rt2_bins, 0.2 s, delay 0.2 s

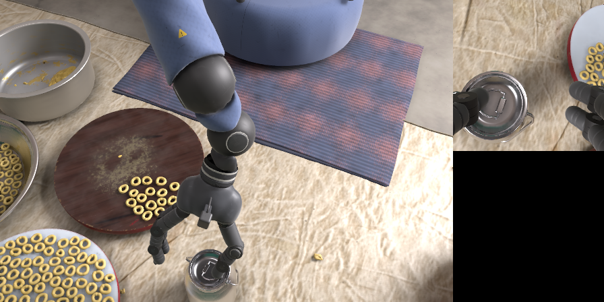R 812 -566 171, 33 -43 -84, -58 -79 18, 87, tips 0 -56 177, 15 54 178, -15 54 178. Camera 1094 -592 882, -56 20 -81, 35 94 -1

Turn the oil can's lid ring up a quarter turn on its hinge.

0 128 127 131 128 128 128 107 128 129 127 128 128 128 128 128 128
